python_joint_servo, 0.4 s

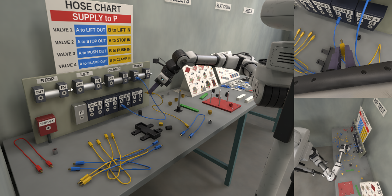R joints 47 95 -81 125 -103 63 39, 713 203 187, 44 43 -79, 69 -72 -1, 11. Torso joints 614. Base. Camera -50 710 504, 79 -50 -36, -53 -85 2
arm.servo_j([0.819, 1.657, -1.416, 2.176, -1.803, 1.107, 0.686])
arm.gripper.move(0.011)
torso.move(0.614)
base.move(0.000, 0.000, 0.000)

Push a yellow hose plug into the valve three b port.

arm.servo_j([0.529, 1.667, -1.583, 2.067, -2.127, 1.325, 1.350])
arm.gripper.move(0.000)
